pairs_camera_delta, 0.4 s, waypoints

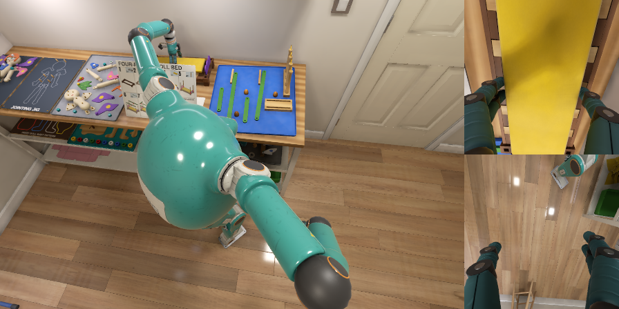R 268 336 901, 5 50 87, -2 -87 50, 126, tips 0 -75 146, 12 74 147, -12 74 147. L -330 -554 1445, 6 51 86, 13 -86 50, 114, tips 0 67 146, 12 -64 147, -12 -64 147. Base. Camera 1024, -5 -51 -86

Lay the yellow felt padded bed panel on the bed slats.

R: position x=+0 y=+0 z=+0 index index_x=+0 index_y=+0 index_z=+0 middle middle_x=+0 middle_y=+0 middle_z=+0 | L: position x=+0 y=+4 z=+6 rotation rx=+0.1 ry=+0.0 rz=+0.0 grip=-17 thumb thumb_x=+0 thumb_y=-8 thumb_z=+1 index index_x=+0 index_y=+4 index_z=+0 middle middle_x=+0 middle_y=+9 middle_z=+1 | base forward=+0 left=+0 turn_left=+0.0
